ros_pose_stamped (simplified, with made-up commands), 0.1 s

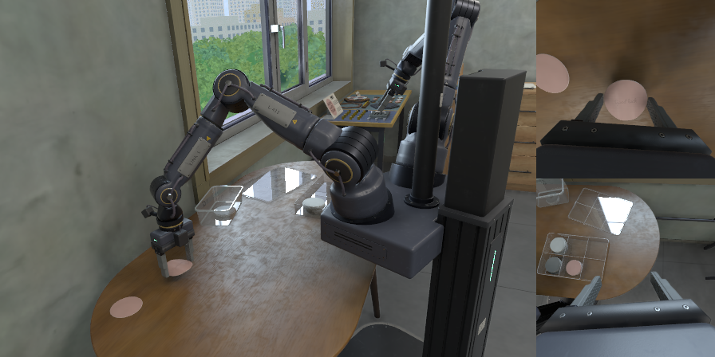R 398 -473 1064, 43 27 -86, 53 -85 0, 88. L 404 517 797, 0 0 -100, 17 -98 0, 78. Base. Camera -460 919 1398, 70 -61 -37, -68 -73 -6
right_pose: {position: {x: 0.3979, y: -0.4727, z: 1.0641}, orientation: {x: -0.926, y: -0.269, z: -0.256, w: 0.072}}
right_gripper: {position: 0.0885}
left_pose: {position: {x: 0.4037, y: 0.5166, z: 0.7971}, orientation: {x: -0.996, y: -0.088, z: -0.002, w: 0.002}}
left_gripper: {position: 0.0782}
base: {forward: 0.0000, left: 0.0000, turn_left: 0.000}

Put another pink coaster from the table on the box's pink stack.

right_pose: {position: {x: 0.3980, y: -0.4731, z: 1.0640}, orientation: {x: -0.926, y: -0.269, z: -0.256, w: 0.073}}
left_pose: {position: {x: 0.3985, y: 0.4648, z: 0.8024}, orientation: {x: -0.998, y: -0.062, z: -0.003, w: 0.000}}
left_gripper: {position: 0.0778}
base: {forward: -0.0002, left: -0.0001, turn_left: 0.000}
